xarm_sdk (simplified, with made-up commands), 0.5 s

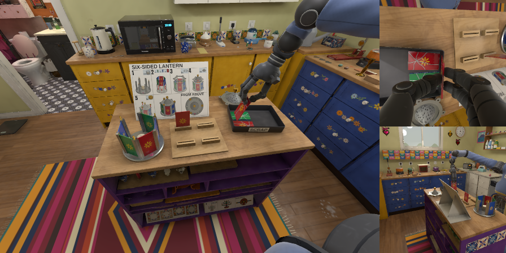R 673 -397 169, 7 33 -94, 19 92 34, 0, tips 0 -10 176, 15 8 178, -15 9 177. Camera 136 -22 554, 72 -13 -68, -18 -98 0
arm.set_servo_cartesian([672.8, -397.1, 169.2, 160.1, 0.1, 168.6])
arm.set_gripper_position(0)
arm.move_thumb(0.0, -10.5, 176.0)
arm.move_index(15.2, 8.1, 177.7)
arm.move_middle(-15.2, 8.7, 177.3)

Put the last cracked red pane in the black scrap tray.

arm.set_servo_cartesian([672.8, -398.4, 116.8, 160.0, 0.0, 168.1])
arm.move_thumb(0.0, 17.6, 160.0)
arm.move_index(15.2, -16.8, 164.7)
arm.move_middle(-15.2, -12.3, 166.1)
